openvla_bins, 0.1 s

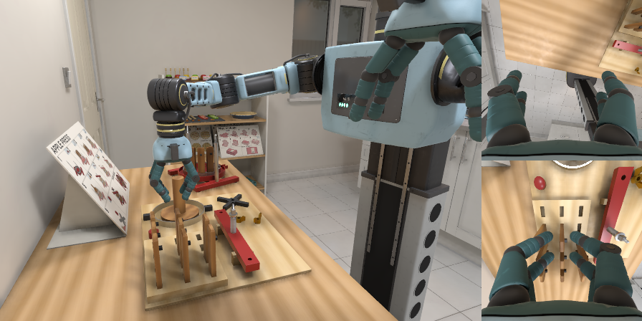R -151 74 681, 0 96 28, 95 -9 31, 24, tips 19 -20 131, 19 20 131, -19 20 131, -19 -20 131. L 195 -49 324, 0 96 28, -51 -24 82, 112, tips 19 66 131, 19 -66 131, -19 -66 131, -19 66 131. Base. Camera 1212, 0 -96 -28

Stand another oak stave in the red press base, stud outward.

128 138 131 128 128 128 53 128 128 128 128 128 128 128 128 128 128 128 128 128 128 128 128 128 128 255 128 128 128 128 128 128 128 128 128 128 128 128 128 128 128
